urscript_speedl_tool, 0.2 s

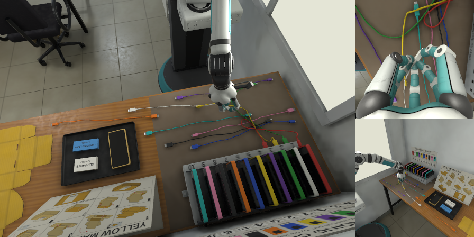R 185 705 354, 23 97 -11, -79 12 -60, 3, tips 0 -15 146, 33 -11 146, 8 6 147, -3 3 149, -8 -6 148. Base. Camera 1599, -2 92 39, 100 2 0

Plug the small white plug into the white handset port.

speedl(in_tool([0.028, -0.004, -0.166, 0.40, 0.26, 0.49]), a=5)
rq_move(255)
set_thumb([0.000, 0.006, -0.003])
set_index([0.000, 0.000, 0.000])
set_middle([0.000, 0.000, 0.000])
set_ring([0.000, 0.000, 0.000])
set_little([0.000, 0.000, 0.000])
set_base([0.000, 0.000, 0.00])
